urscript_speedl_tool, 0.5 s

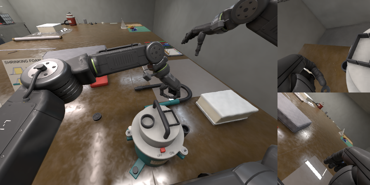R 243 145 467, -10 97 24, -38 -26 89, 81, tips 13 -10 103, 18 89 104, 3 90 105, -11 90 102, -24 88 86. L 132 299 285, 0 100 0, -94 0 33, 6, tips 15 -25 91, 16 -50 92, 5 -38 54, -9 -35 49, -18 -34 44. Base. Head -11 43. Camera 568, 0 68 73, 100 0 0

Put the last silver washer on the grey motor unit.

speedl(in_tool([0.000, 0.000, 0.000, 0.00, 0.00, 0.00]), a=5) # right
rq_move(0) # right
set_thumb([0.000, 0.000, 0.000]) # right
set_index([0.000, 0.000, 0.000]) # right
set_middle([0.000, 0.000, 0.000]) # right
set_ring([0.000, 0.000, 0.000]) # right
set_little([0.000, 0.000, 0.000]) # right
speedl(in_tool([0.000, 0.002, 0.060, 0.00, 0.00, 0.00]), a=5) # left
rq_move(255) # left
set_thumb([0.000, 0.000, 0.000]) # left
set_index([0.000, 0.000, 0.000]) # left
set_middle([0.000, 0.000, 0.000]) # left
set_ring([0.000, 0.000, 0.000]) # left
set_little([0.000, 0.000, 0.000]) # left
set_base([0.000, 0.000, 0.000])
set_head([0.00, 0.00])
